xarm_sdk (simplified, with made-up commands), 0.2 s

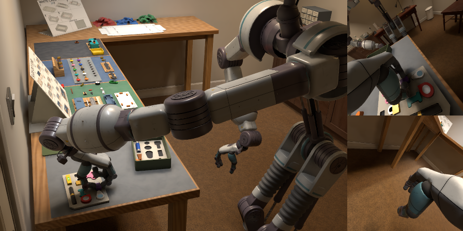R 74 -415 515, 0 -1 -100, 50 -86 1, 60, tips 21 18 153, 30 98 155, 6 98 154. L 766 53 859, 1 1 -100, 99 14 1, 4, tips 24 -40 133, 27 -73 135, 9 -55 79. Base. Camera 806 1131 1676, -24 -86 -45, -97 26 2
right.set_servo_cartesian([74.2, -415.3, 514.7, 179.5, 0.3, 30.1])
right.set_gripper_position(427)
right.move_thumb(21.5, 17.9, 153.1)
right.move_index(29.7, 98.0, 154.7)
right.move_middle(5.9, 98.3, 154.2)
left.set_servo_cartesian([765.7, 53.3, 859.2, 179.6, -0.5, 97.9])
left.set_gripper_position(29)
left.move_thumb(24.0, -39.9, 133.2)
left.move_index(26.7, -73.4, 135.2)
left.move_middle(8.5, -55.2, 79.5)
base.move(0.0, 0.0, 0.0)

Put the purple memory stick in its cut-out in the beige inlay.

right.set_servo_cartesian([74.3, -415.4, 514.9, 179.5, 0.2, 30.1])
right.set_gripper_position(429)
right.move_thumb(22.1, 17.6, 153.1)
right.move_index(29.7, 98.1, 154.7)
right.move_middle(5.9, 98.4, 154.3)
left.set_servo_cartesian([765.8, 54.1, 856.9, 179.5, -0.5, 97.9])
left.set_gripper_position(3)
left.move_thumb(25.2, -43.5, 131.9)
left.move_index(27.8, -69.8, 133.8)
left.move_middle(8.5, -54.7, 80.2)
base.move(0.0, -0.1, 0.0)
